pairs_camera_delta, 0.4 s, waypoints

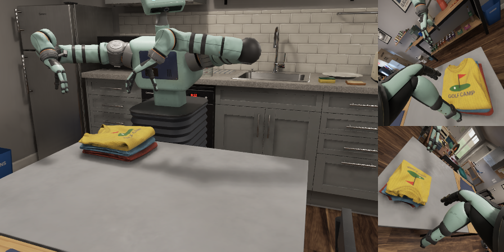R -488 -142 1229, 0 96 28, 63 22 -74, 81, tips 13 -10 103, 18 88 104, 3 90 105. L -171 -135 1189, 1 96 29, 98 -6 17, 81, tips 13 10 103, 18 -89 104, 3 -90 106. Base. Camera 1242, 0 -96 -28

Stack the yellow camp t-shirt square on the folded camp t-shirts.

R: position x=-14 y=-13 z=+17 rotation rx=+0.5 ry=+2.3 rz=+0.6 thumb thumb_x=+0 thumb_y=+0 thumb_z=+0 index index_x=+0 index_y=+0 index_z=+0 middle middle_x=+0 middle_y=+0 middle_z=+0 | L: position x=+44 y=+2 z=-32 rotation rx=-0.4 ry=-2.7 rz=-0.8 thumb thumb_x=+0 thumb_y=+0 thumb_z=+0 index index_x=+0 index_y=+0 index_z=+0 middle middle_x=+0 middle_y=+0 middle_z=+0 | base forward=+0 left=+0 turn_left=+0.0
